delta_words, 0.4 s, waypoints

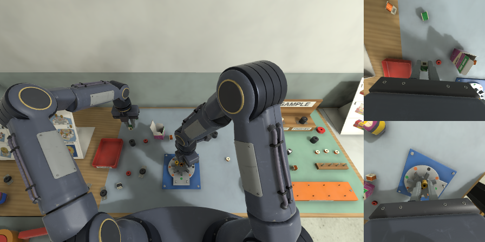R 19 714 328, 0 100 0, 49 0 -87, 17. L -252 690 513, -1 100 -1, 100 1 -1, 18. Base. Head 0 52. Camera 1591, 0 79 61, 100 0 0

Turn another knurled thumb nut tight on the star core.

R up 1 cw 56 close 8 L right 0 close 9 B500501500
